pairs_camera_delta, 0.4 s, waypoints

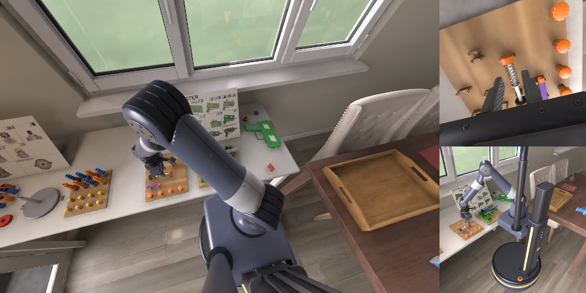R -290 129 750, -1 53 85, 24 82 -51, 31. Base. Head -13 58. Camera 1519, 0 -53 -85

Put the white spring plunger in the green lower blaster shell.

position x=+0 y=+14 z=+28 rotation rx=+0.1 ry=-0.1 rz=+0.0 | base forward=+0 left=+0 turn_left=+0.0
